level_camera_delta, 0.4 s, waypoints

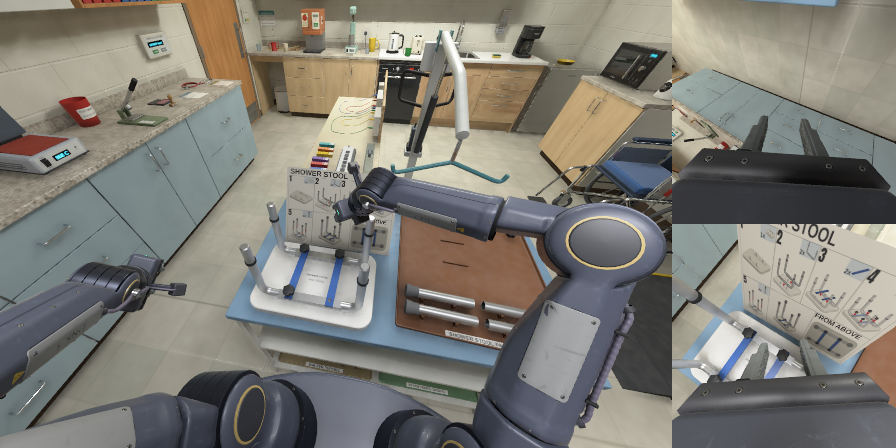R 29 467 497, -25 82 52, 90 1 43, 44. L -456 508 304, -37 77 52, -23 47 -85, 45. Base. Camera 728, 0 71 70, 100 0 0

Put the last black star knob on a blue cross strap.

R638507569499519498500 L500500500500500500500 B500500500
